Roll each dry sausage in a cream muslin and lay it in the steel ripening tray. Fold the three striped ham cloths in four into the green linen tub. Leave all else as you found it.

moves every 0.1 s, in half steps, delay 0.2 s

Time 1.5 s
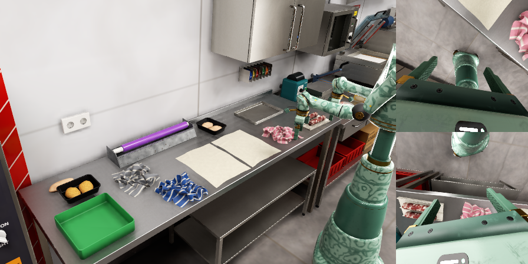C529 R723726722500600501454501411110e793681704 L655730665500600499546501589110e713672623

hold
B501501499
B503504498
B507508495
B510513492
B514517489
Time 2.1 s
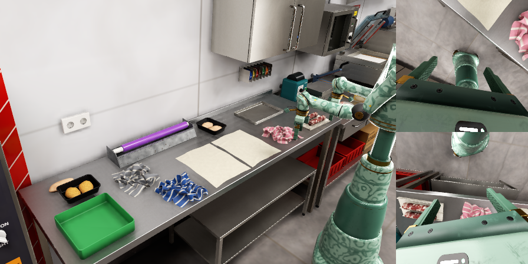C529 R723726722500600501453501412110e792681704 L655730666500600499547501589110e712672623

B517520487
B520524485
B522527483
B525530481
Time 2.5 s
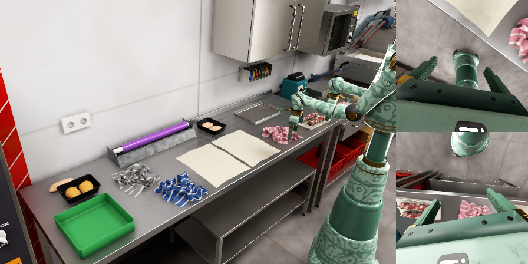C529 R717726720500600501451501413110e786681700 L647730666500600499549501587110e704672622

B528533479
B530535478
R498500500 L498500500 B532537476
B532538476
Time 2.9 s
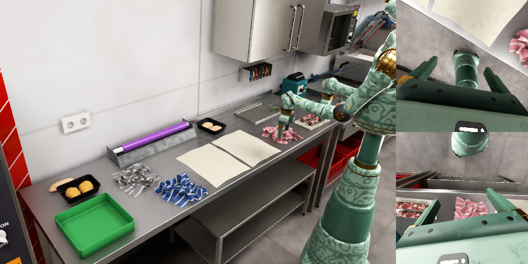C529 R706726717500600501446501416110e774681693 L634730666500600499554501584110e688672619

B533540475
B534541474
B535540474
B534539475
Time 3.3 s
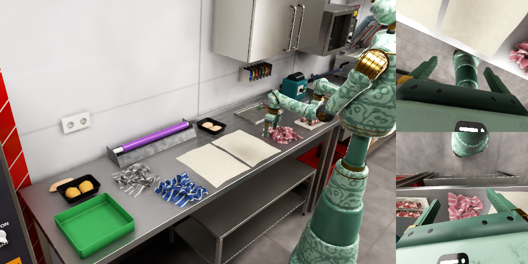C529 R690726714500600501440501420110e758681686 L614730669500600499560501580110e667672618

B534540475
B532538476
B531537477
B529534478
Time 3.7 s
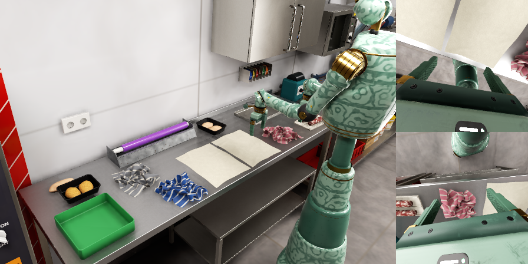C529 R674726712500600501434501425110e740681679 L595730673500600499566501575110e644672618

B527532480
B525529481
B522526483
B519523486
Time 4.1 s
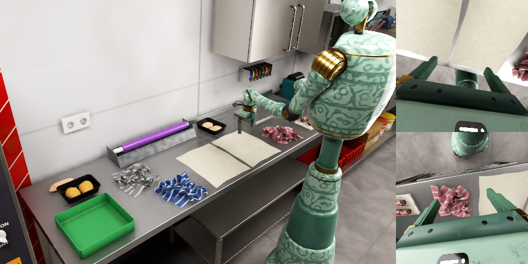C529 R661726711500600501429501429110e724681674 L580730676500600499570501571110e625672619

B516519488
B512515491
B509511493
B505507496
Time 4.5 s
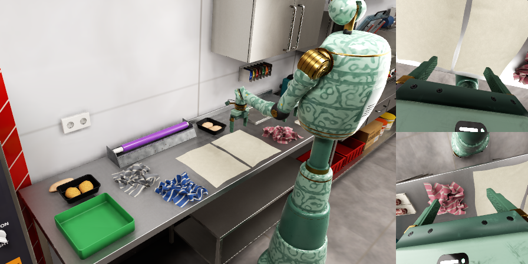C529 R653726711501600501427501432110e713681671 L570731680500600499573501568110e612672621

hold
hold
hold
R502498500
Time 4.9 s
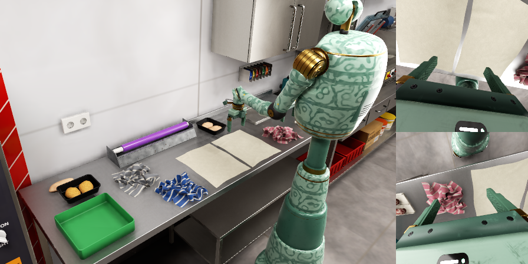C529 R650726711501600501426501433110e710681670 L567731681500600499574501567110e608672621

Re493510494 L500498500e504512503
Re488520489 Le507522504
Re486526487 L500500500e509526506
R500500498 Le505520505
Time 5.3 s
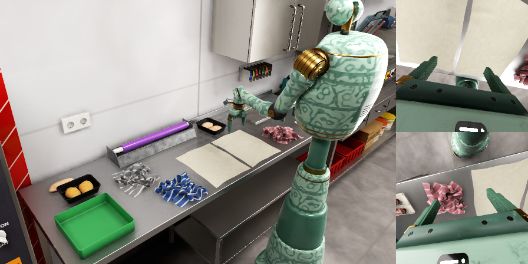C529 R651726711500600501426501433110e710682670 L568730681500600499574501567110e608673621

hold
hold
hold
hold
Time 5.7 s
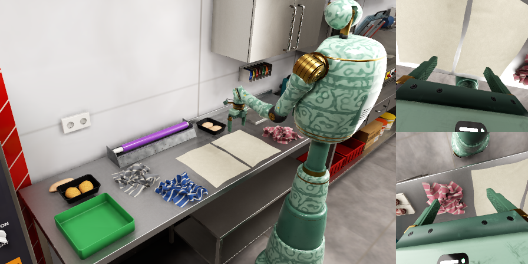C529 R651726711500600501426501433110e708686668 L568730681500600499574501568110e609677622

hold
R516496513500492500500 L501496494500508500497
R529492529500486500495 L502492490500516500494
R537490538500482500500 L504490489500520500500
R538492541500480500497 L506488491500522500497
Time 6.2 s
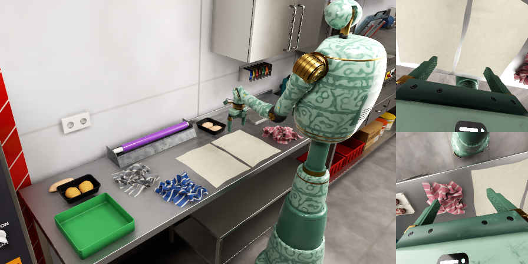C529 R652726712500600501427501431110e708686668 L568730680500600499575501566107e609677622

R540492541500478500500 L504488489500522500500
R542490542500478500497 L504486489500524500497
R544490544500476500500 L503486486500524500500
R545490546500476500497 L505486487500524500496
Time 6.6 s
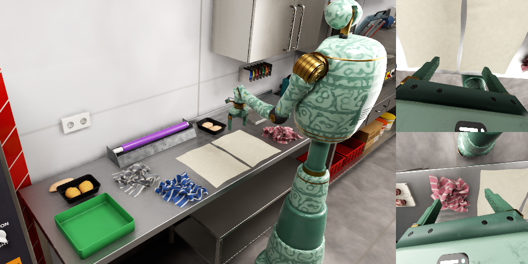C529 R660724720500600501438501422102e713686674 L568728678500600499584501554101e610678620

R547490549500476500500e540492543 L505486487500526500500
R549488551500476500496 L505484487500528500496
R551488551500474500500 L503484486500528500500
R551488551500474500496 L503484484500528500496
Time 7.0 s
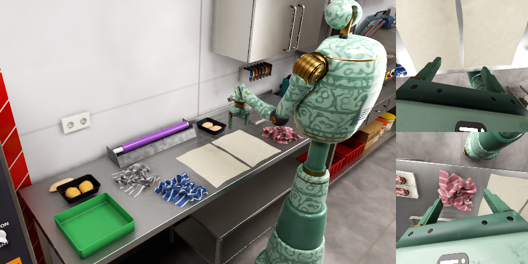C529 R669722730500600500452500412096e720685681 L569725676500600500593500538094e611679617

R551490551500474500500 L503486484500528500500
R551488551500474500497 L505486485500528500496
R552488554500472500500 L505484487500528500500
R554488556502472500496e530482531 L505482485498528500496
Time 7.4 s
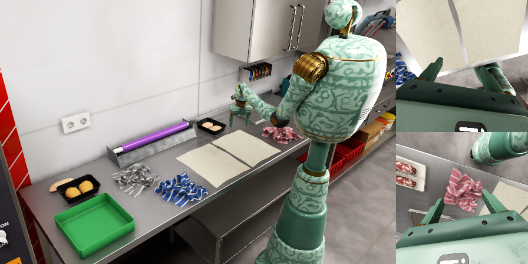C529 R678720739500600500467500405088e728682690 L570722673499600500598501521086e611680615

R554488554502472500500e527482528 L505484485498528500500
R554488554500472500497e526480530 L505484485500530500496
R554488554500472500500e526478532 L503484484500530500500
R552488554500474500496e522480529 L503484484500530500496
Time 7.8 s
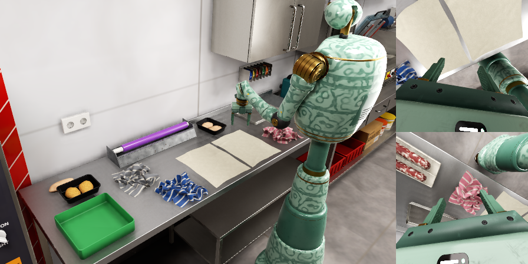C529 R689718750500600500487500401081e735678697 L571719670500600499600500500078e612681613

R552488554500474500500e519480528 L503484484500528500500
R550488553500474500497 L503484484500528500496
R551488551502474500500 L505484485500528500500
R551488551502472500496 L505484485500528500496
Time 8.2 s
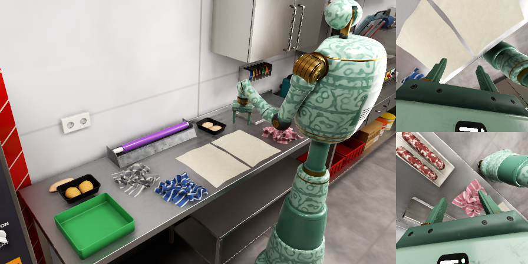C529 R701715763500600500509500400074e740673703 L572715667499600500597501476070e612682611

R551488551502472500500 L505484487500528500500
R545488546500476498500e505480526 L502486488498526500500e504500499
R529492529500486498500e499490514 L502492492498516500500e481502484
R510496510 Le452500465
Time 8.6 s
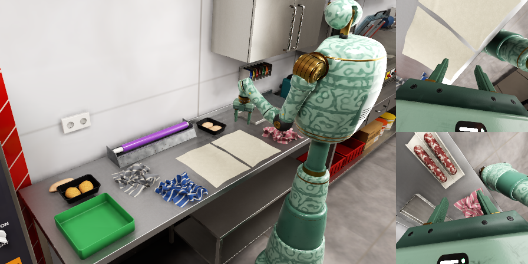C529 R712712774499600500529500404067e743668710 L572712664499600500590501457062e614682610

L499500496e430496455
Le417488450
Le408478450
Le407470456
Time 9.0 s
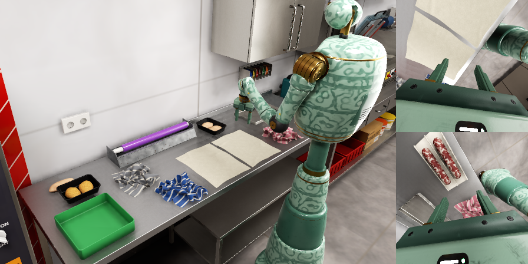C529 R715711778500600500534500406067e743667712 L573711663499600500587501451062e606682604

Le408462460
L500500498e413454467
Le416448474
Le422444482
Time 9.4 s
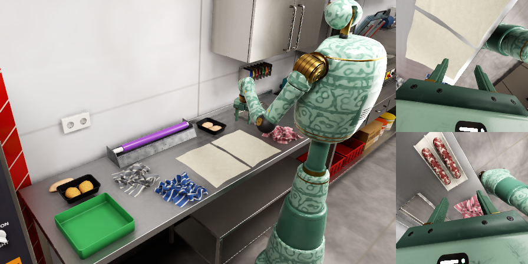C529 R715712778500600500534500406067e743667712 L573711663499600500587501450062e588677595

R507498506500496500497 L500496498500502498497e431444488
R524494523500488500500 L501492494500510498500e450456487
R539492539500480500500 L502488488500520498496
R545490546502478500497 L505486487500524498500
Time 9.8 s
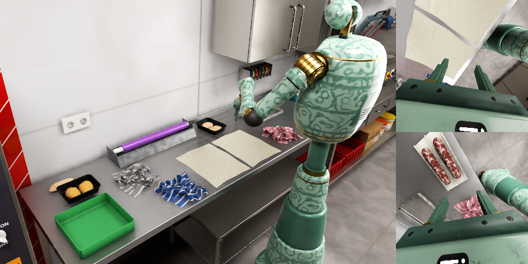C529 R715711778500600500535500406067e743667712 L573710662499600500587501450059e572666591

R542490544502478500494 L504486489500524498497
R540488541500478500500 L504486489500524500500
R538488541500478500500 L502486488500522500500
R537490538502480500500 L502488488500520500500
